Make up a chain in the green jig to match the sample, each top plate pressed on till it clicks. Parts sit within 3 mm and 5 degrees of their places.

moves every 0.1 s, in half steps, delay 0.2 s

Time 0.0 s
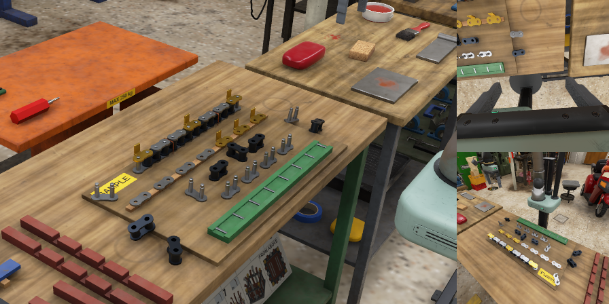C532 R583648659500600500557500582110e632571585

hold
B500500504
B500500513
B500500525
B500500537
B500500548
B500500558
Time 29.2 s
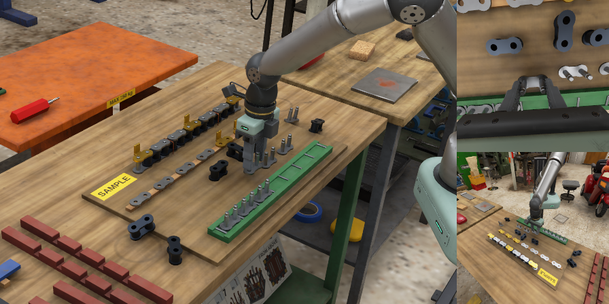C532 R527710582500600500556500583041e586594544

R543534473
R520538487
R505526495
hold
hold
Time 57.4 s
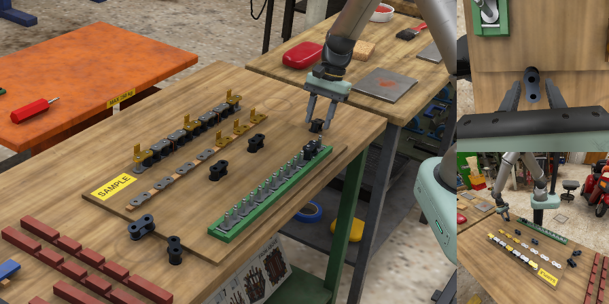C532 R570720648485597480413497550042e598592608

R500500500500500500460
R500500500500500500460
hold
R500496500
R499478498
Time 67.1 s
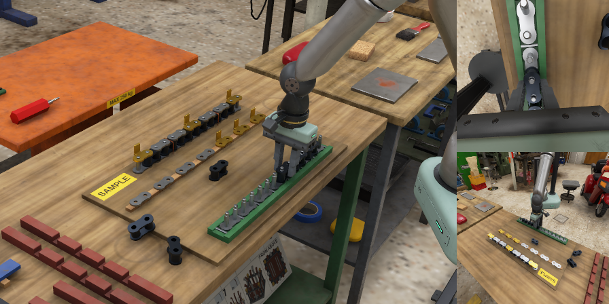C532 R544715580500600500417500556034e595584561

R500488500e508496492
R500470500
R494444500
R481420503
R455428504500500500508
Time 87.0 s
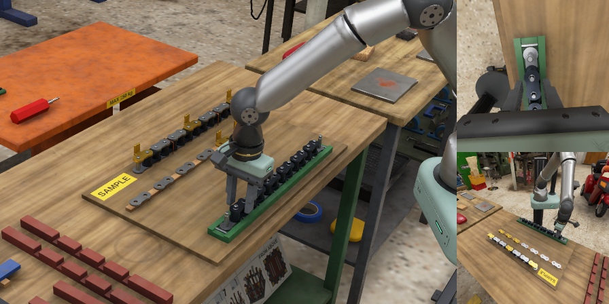C532 R517711541500600501417499556034e587595540

R489450576e507482533
R485484598e488496536
R481504605e476506541
R482512607e471512544
R485514606e471514546
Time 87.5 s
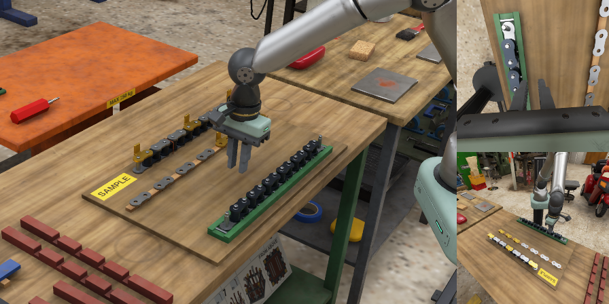C532 R514699560500600500417500556018e590590548

R485516606e471516546
R484514608e468520547
R482514607500498500500e470524550
R482514607e469526552
R483516605
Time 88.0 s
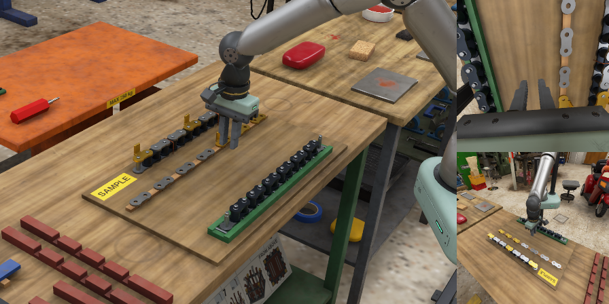C532 R510703589500600500417500555018e582594560

R484514603
R485516598
R491522570
R495526540
R496516515
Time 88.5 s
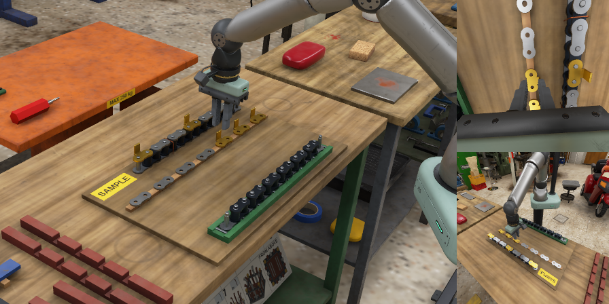C532 R506708617500600500416500555018e574602576

hold
hold
hold
R500514500
R500528500500502500500
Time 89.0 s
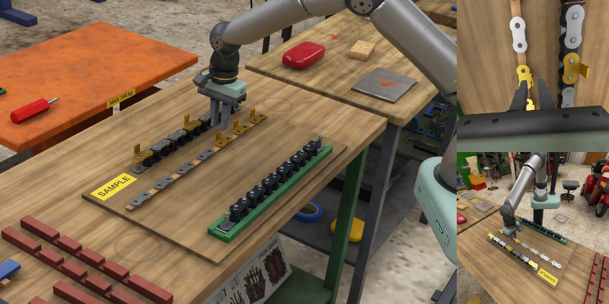C532 R505711620500600500416500555018e571605579

R500536500
R500532500
R500518500
R500506500
hold
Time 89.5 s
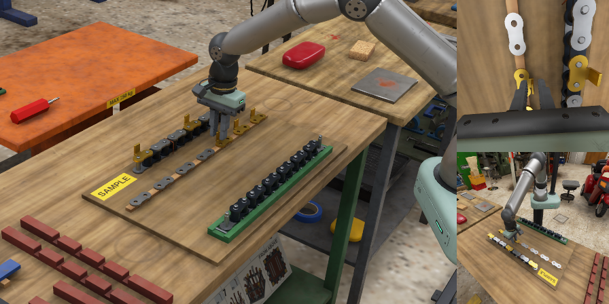C532 R505718620500600500417500556018e569608580

R500500500500500500482
hold
hold
hold
R500498500
R501480498
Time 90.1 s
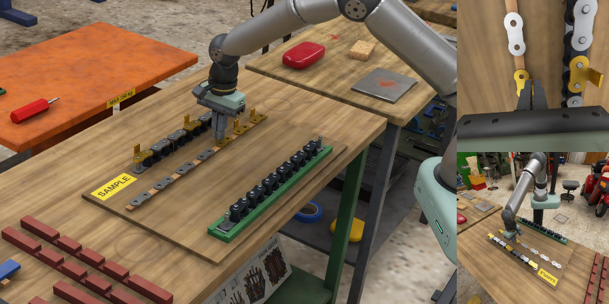C532 R505718620500600500417500556003e569609580

R500458492e514480485
R502438469e523466471
R504430443e532456461
R504446418e530460450
R505470400e528470445
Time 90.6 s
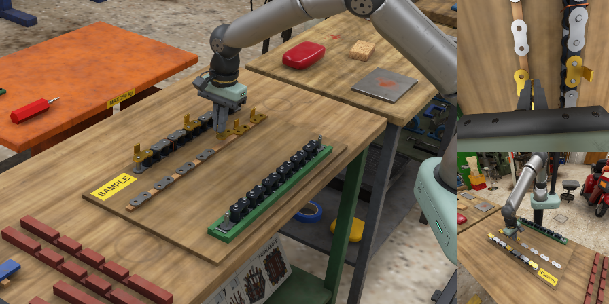C532 R506710617500600500417500556003e572604577

R505482393e525476447
R505484393e523480448
R505486391e523482448
R505486391e522486450
R505486391e522488452
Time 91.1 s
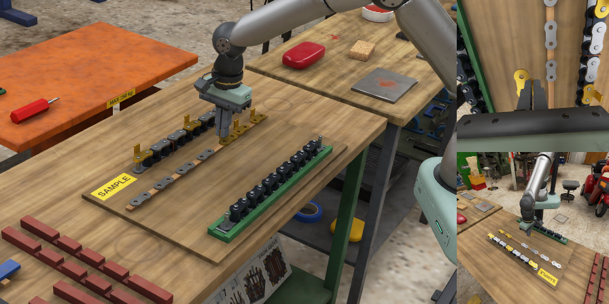C532 R507700591500600500417500556003e580596562

R503484391e521490454
R505486391e521494456
R505488393e520498458
R504492397e516500459
R504500405e511504461
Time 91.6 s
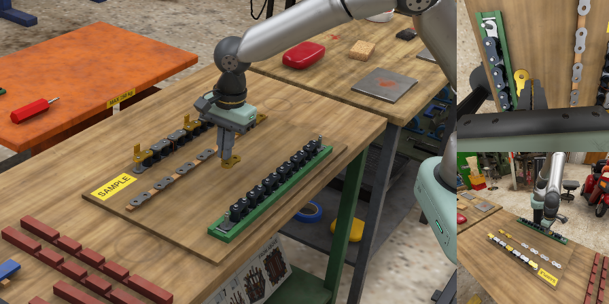C532 R508696561500600500417500556003e586593549

R504522426e499512466
R504542449e491520475
R502550471e486522484
R501544488e484518489
R499526498
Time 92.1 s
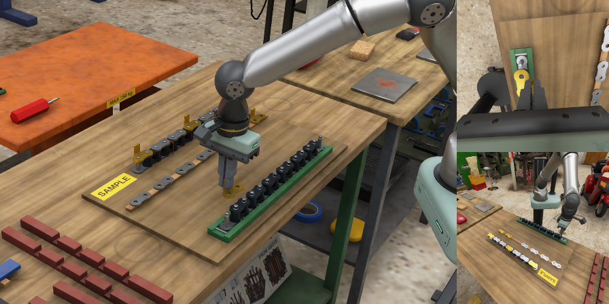C532 R509700538500600500417500556003e587595539

hold
hold
hold
R500502500
R501508498
R501512498
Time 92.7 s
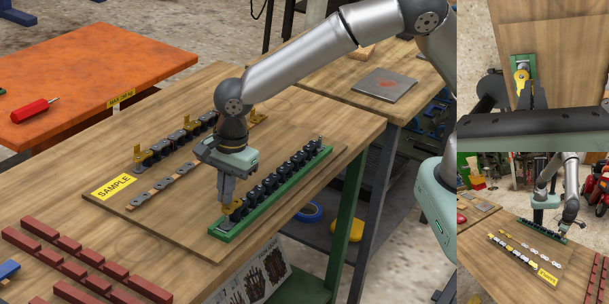C532 R509706537500600500417500556003e585598538

R500514500
R500510500
hold
R500502500
hold
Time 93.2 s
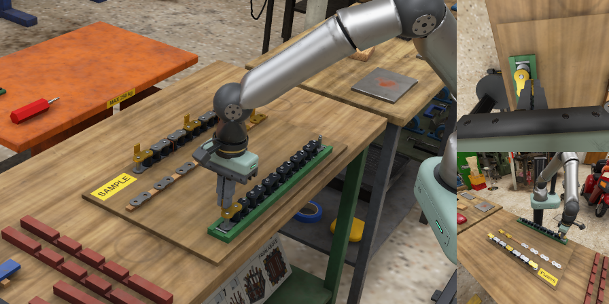C532 R509709536500600500417500556003e584599538

R500504500
R500510500
R500516500
R500522500
R500524500
R500524500
R500522500
R500516500
R502506501
R502500501
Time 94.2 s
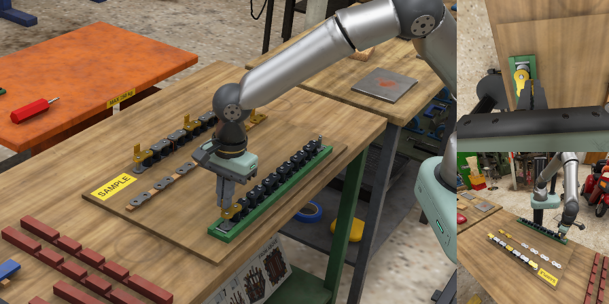C532 R509709537500600500417501556003e583599538

R500494500
R500492500
hold
hold
hold
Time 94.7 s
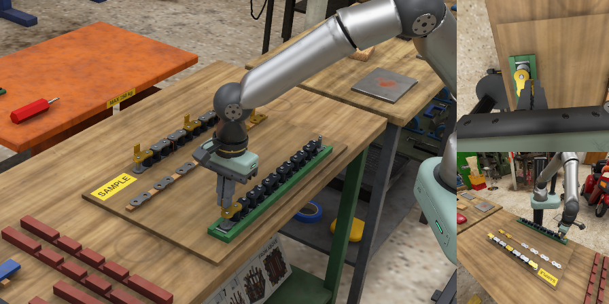C532 R509709537500600500417500556003e584599538

R500504500
R500510500500500500511
R500508500
R500506500
hold
hold
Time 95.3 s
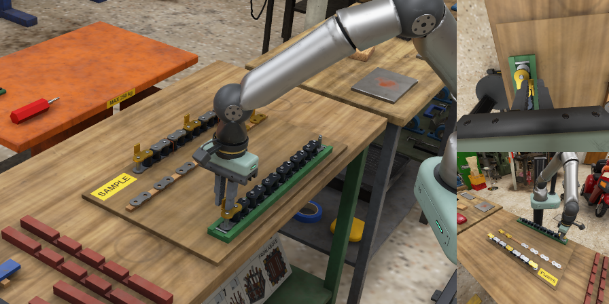C532 R509710537500600500417500556014e583599538

hold
R500480500
R498456499500500500524
R488432505
R470426512498500501500
R438458520490500507500
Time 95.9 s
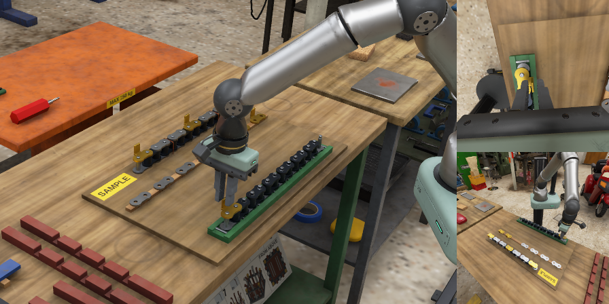C532 R509703536500600500417500556037e586596539

R413502528482500512500e452534532
R400528532480500511500
R397532534482500512500
R399532534482500512500
R402534533482500512500
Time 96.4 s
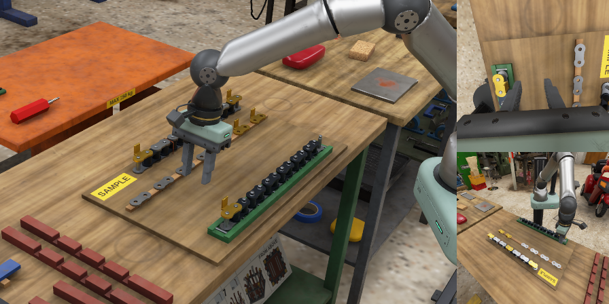C532 R488699543492599488417500556038e573605549

R415538528484500512500
R434544521487500511500
R459546511
R482544505
R494526500
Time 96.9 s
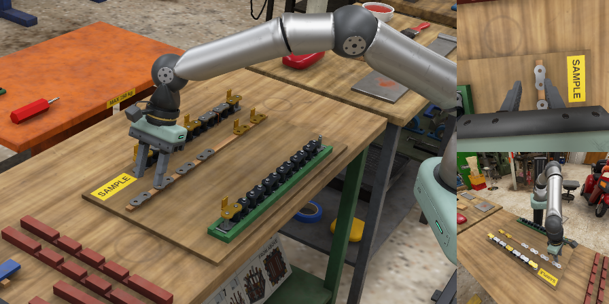C532 R467707550484596475417500555038e562621559

R498508499499500502500
R500502500
hold
R500502500
R500512500
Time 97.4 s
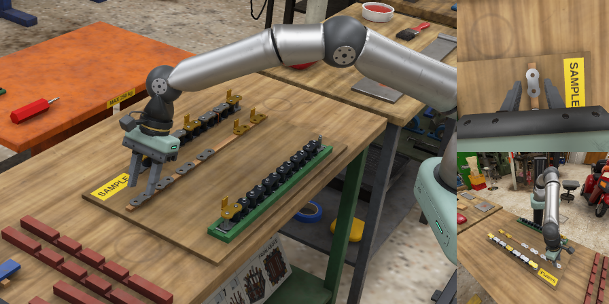C532 R465713551483595474417500555038e559625560

R500524500
R500528500
R500524500
R502516501
hold
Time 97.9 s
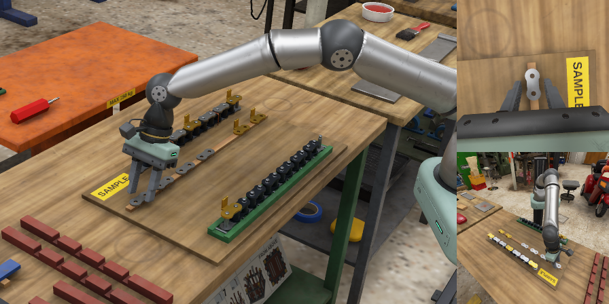C532 R465718551483595474417500555038e558627560

R500500500
R500500500500500500462
R500500500
hold
hold
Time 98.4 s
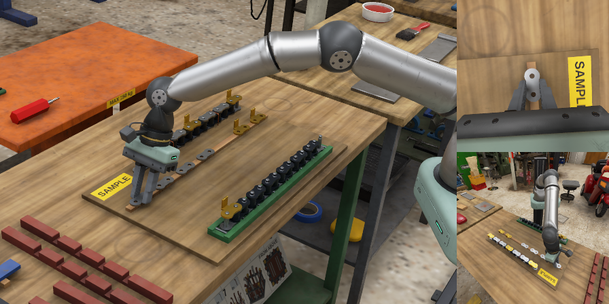C532 R465720551483595474417500555021e558628561

R500496500
R502480501
R508458500e513472491
R532440498
R559434496
R585452495
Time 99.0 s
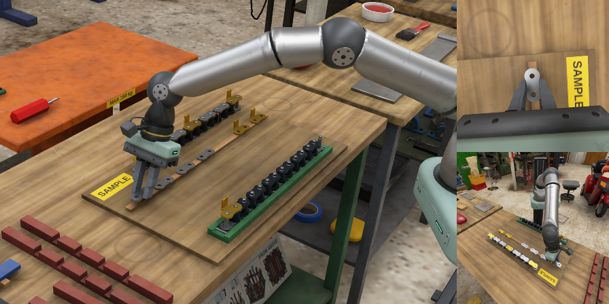C532 R466715551483595474417500555021e559625560

R602476493
R608490491
R610494493
R607496495e565436497
R608496493
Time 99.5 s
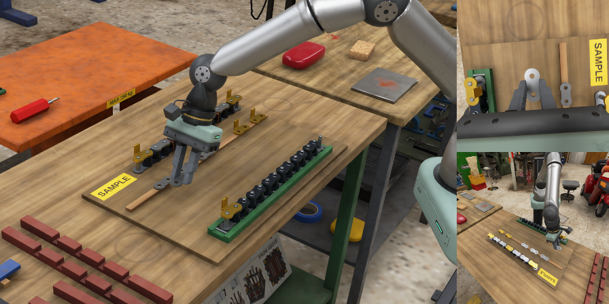C532 R489704549482595474417499555021e576600558

R604496492
R593502495501502498500
R563518497
R532530498
R511524499
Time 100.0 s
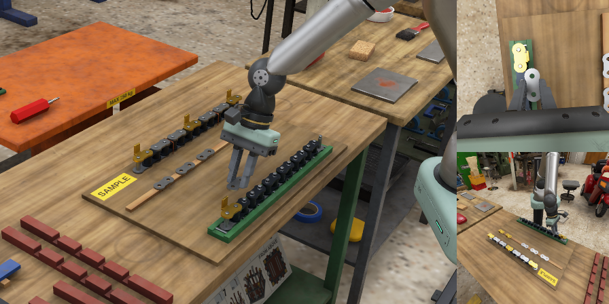C532 R517704548482595475417499556021e593585559

hold
hold
hold
R500502500
R500506500
R500512500
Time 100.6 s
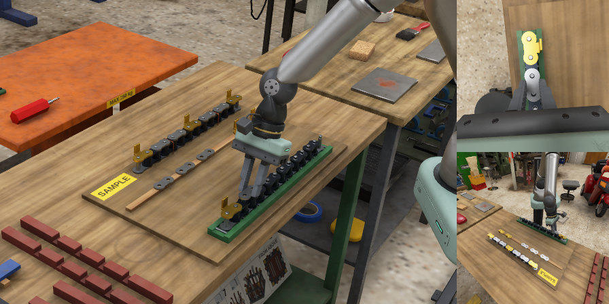C532 R522708547483595475417500556021e593585560

R500516500
hold
hold
R500504500
hold
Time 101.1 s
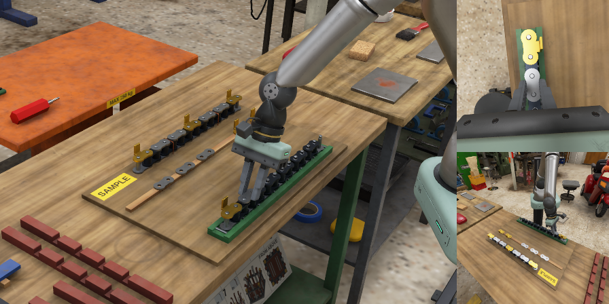C532 R522710547483595475417500556021e591586560

hold
R500508500
R498516499
R499520498
R499524498
hold
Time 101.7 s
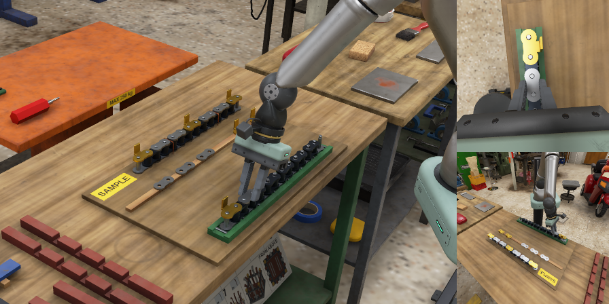C532 R522711547482595474417500556021e591586561

hold
R498514499
R500506500
R500498500
R500492500
hold
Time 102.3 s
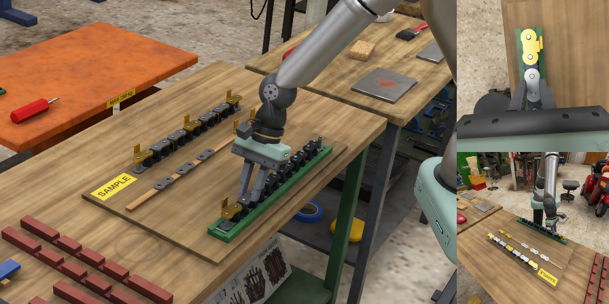C532 R522711547482595474417500556021e591587561

hold
R500496500
hold
hold
R500502500
R500508500498500501510
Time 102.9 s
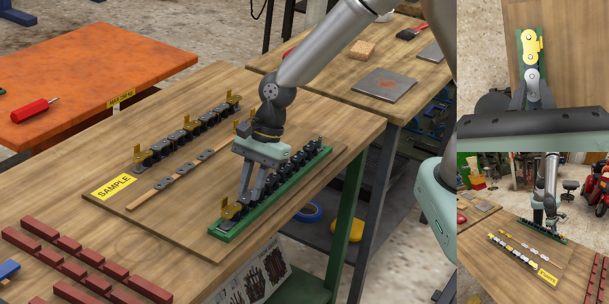C532 R522710547483595475417500556021e591586560

R500508500
R499504502500500500500
hold
hold
hold
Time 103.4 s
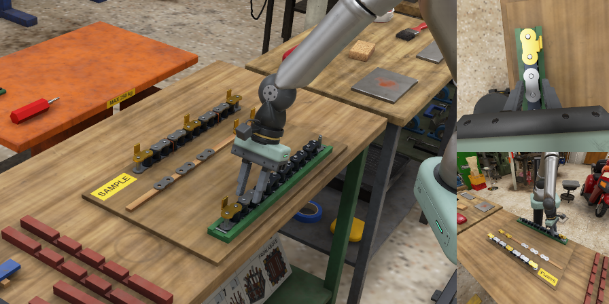C532 R521711547482595474417500556031e590587561

R500480500
R493458502500500500508
R469446514e515492492
R441446525e495504495
R420468534e466524503
R407496543e442542509
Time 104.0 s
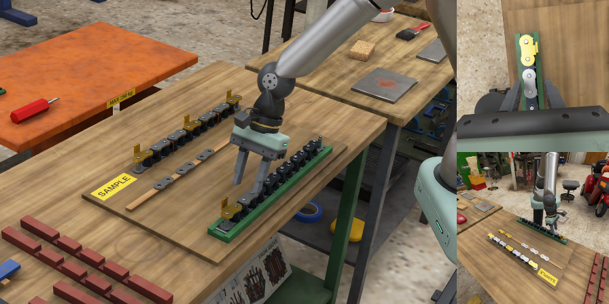C532 R517702549482595474417500556039e593585560

R402512545
R401512543
R403514541
R408518541
R426530533
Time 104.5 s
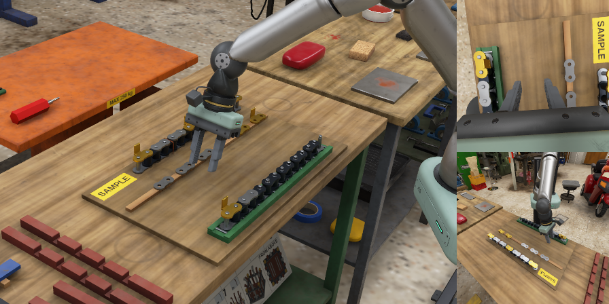C532 R491701561483595474417500556039e575600564

R448542523
R472546513
R488542505
R496526501
hold
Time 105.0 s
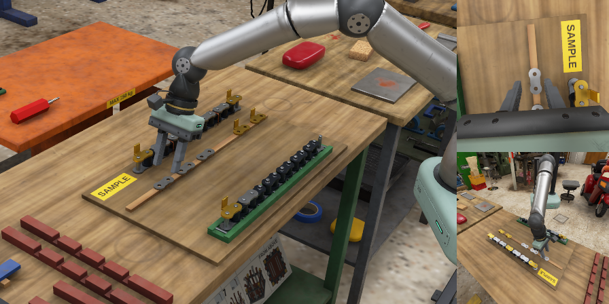C532 R476710568483595474417500556039e565613567

hold
hold
hold
R502512501
R501524502500498500500
R499528502
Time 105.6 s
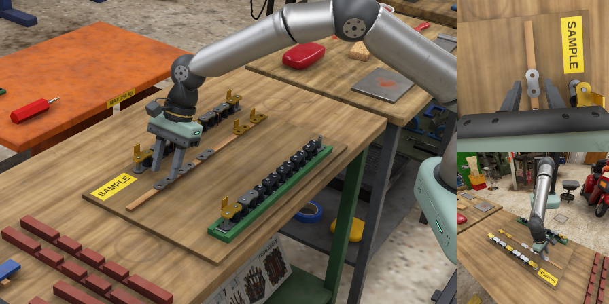C532 R476713568482595474417500556039e564615568

R500524500
R501516498
hold
hold
R500498500500500500462
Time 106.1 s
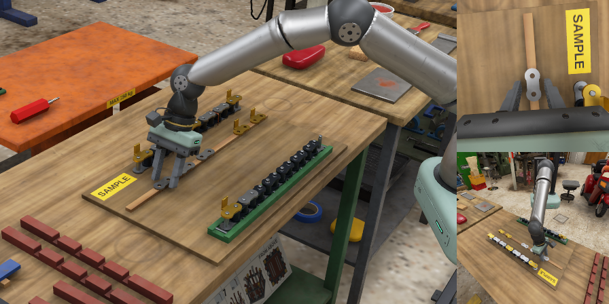C532 R476720568483595474417500555039e563618569

hold
hold
hold
R500498500
R502480501e507490491
R508458500
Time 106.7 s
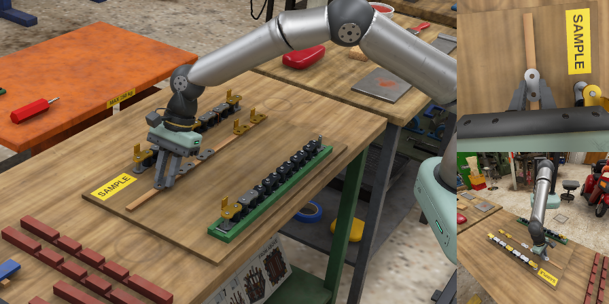C532 R476719568483595474417500555021e563618569

R533438495
R560430494
R586448489
R601474487
R608486485
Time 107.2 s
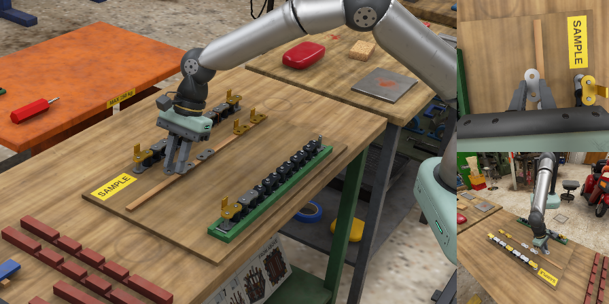C532 R485706567482595474417499555020e574602566

R610488485e569438492
R610490485
R608492486
R599500488
R582512488
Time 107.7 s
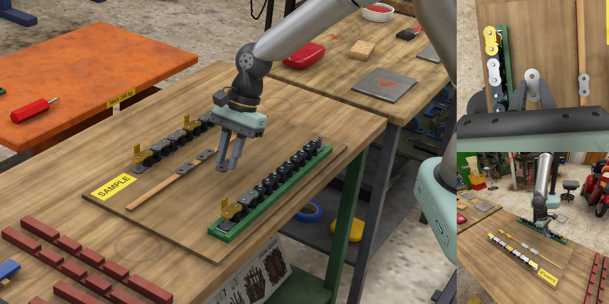C532 R512702563482595474417499555020e590587566

R552528492
R524536496
R508526500
R502508501
hold
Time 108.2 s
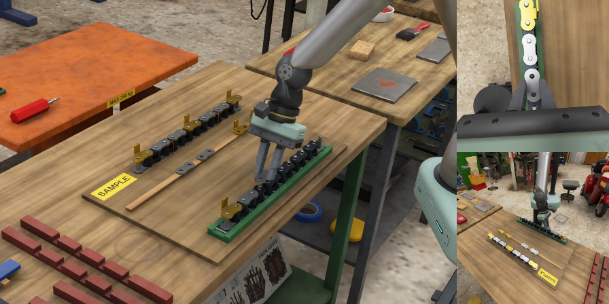C532 R530707561483595474417500555020e598582567

hold
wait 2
R498502499
R499506498
R501512498
R500516500
